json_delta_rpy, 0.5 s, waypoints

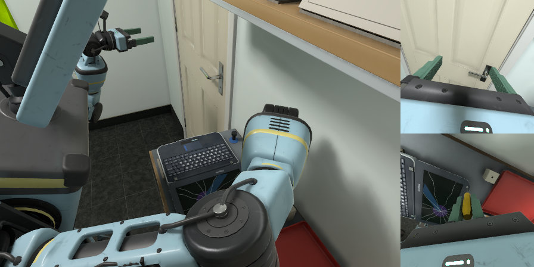R 578 -150 135, 0 1 -100, 56 -83 -1, 19. L 409 506 355, 97 24 -7, 24 -97 -2, 110. Base. Camera 290 -484 663, 24 72 -65, 94 -35 -3

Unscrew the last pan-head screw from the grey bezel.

{"right": {"rotation": {"roll": -0.9, "pitch": -1.0, "yaw": 66.2}, "grip": 0.00}, "left": {"position": {"x": 0.4, "y": -0.4, "z": -0.6}, "rotation": {"roll": 0.1, "pitch": 0.1, "yaw": 0.0}}, "base": {"forward": 0.2, "left": 0.3, "turn_left": 0.0}}
